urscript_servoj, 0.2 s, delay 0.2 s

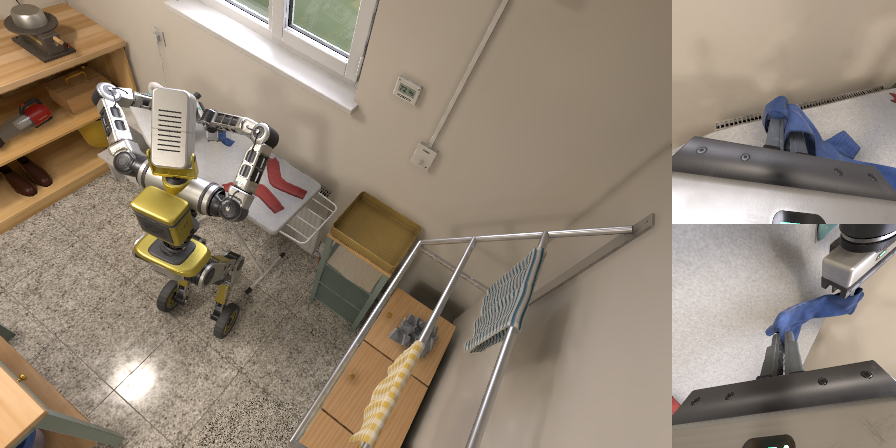R joints 127 3 -108 98 -82 56 -25, 429 110 1002, 43 26 -86, 74 45 50, 5. L joints -54 131 34 102 -50 -3 -26, 593 202 959, 73 -51 -45, -61 -79 -10, 4. Torso joints 330. Base. Camera -645 -702 2195, 59 8 -80, 36 -91 18
servoj([2.2162, 0.0519, -1.8887, 1.7132, -1.4355, 0.9767, -0.4424]) # right
rq_move(244) # right
servoj([-0.9394, 2.2838, 0.5858, 1.7748, -0.8814, -0.0521, -0.4539]) # left
rq_move(246) # left
set_torso([0.330])
set_base([0.000, 0.000, 0.0000])

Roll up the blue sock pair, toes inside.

servoj([2.2452, 0.1087, -1.9049, 1.7939, -1.4526, 0.9864, -0.3733]) # right
rq_move(240) # right
servoj([-0.9702, 2.3461, 0.6240, 1.7696, -0.8728, -0.0630, -0.4466]) # left
rq_move(255) # left
set_base([0.009, 0.000, 0.0381])
